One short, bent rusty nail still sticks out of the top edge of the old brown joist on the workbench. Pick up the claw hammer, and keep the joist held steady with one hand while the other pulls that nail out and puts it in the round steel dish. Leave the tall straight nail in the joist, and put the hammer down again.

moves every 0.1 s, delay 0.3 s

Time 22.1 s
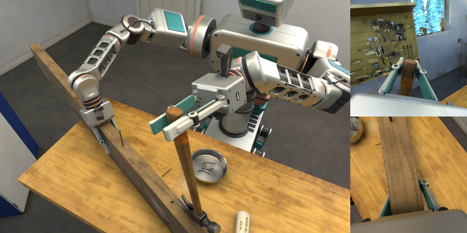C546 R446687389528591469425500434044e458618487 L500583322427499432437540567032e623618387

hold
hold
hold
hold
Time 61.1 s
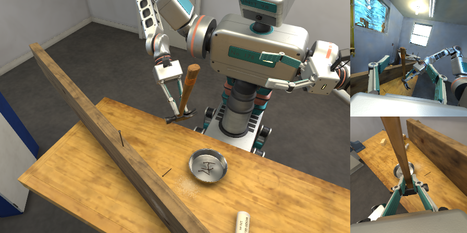C546 R509657410528562427406502466022e478574530 L571600394401493512512497599116e704653382

R497499502503507501500e500500502
R496498502502507501500e499501503
R496499501502507500500e498501502
R496498501502507500500e499501501
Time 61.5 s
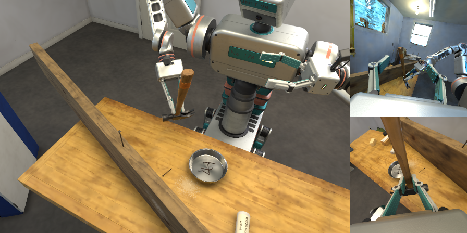C546 R507658411520566428403502475022e482572530 L571600393401494511512497599116e704653382

R496499502503509500500e501500500
R492500504506516501500e502498498
R488500505509524501500e502499493
R484499506511531500500e499500486
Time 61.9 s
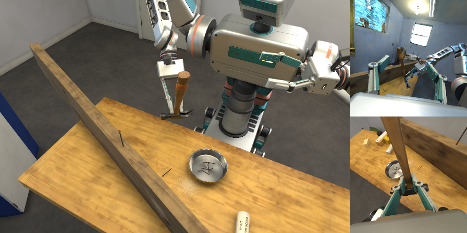C546 R506658411514568428401502483022e481572530 L571600393401494511512497599116e704653382

R481499506512535499500e495504480
R480499506512536497500e491508475
R481501507513536496500e487512470
R481502507512535494500e485515467
